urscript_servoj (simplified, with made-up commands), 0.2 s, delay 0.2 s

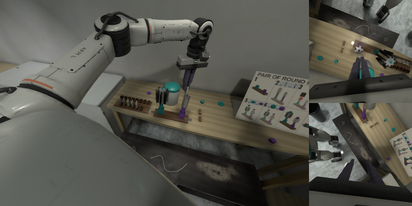R joints 118 64 -98 104 -65 89 -29, 442 -263 328, 9 28 -96, 95 -32 0, 51. L joints 103 24 -104 60 -75 89 -95, 594 197 230, 0 0 -100, -77 64 0, 6. Torso joints 326. Base. Head 38 46. Camera 133 49 576, 55 43 -72, 61 -79 0
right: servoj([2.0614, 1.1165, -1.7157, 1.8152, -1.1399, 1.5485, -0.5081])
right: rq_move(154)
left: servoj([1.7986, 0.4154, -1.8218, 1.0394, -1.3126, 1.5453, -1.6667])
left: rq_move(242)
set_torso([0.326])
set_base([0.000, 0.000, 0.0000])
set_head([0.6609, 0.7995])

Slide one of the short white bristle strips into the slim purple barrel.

left: servoj([1.7333, 0.4240, -1.8364, 1.0621, -1.3446, 1.4737, -1.6537])
left: rq_move(254)
set_base([0.000, 0.000, 0.0002])
set_head([0.6585, 0.8000])
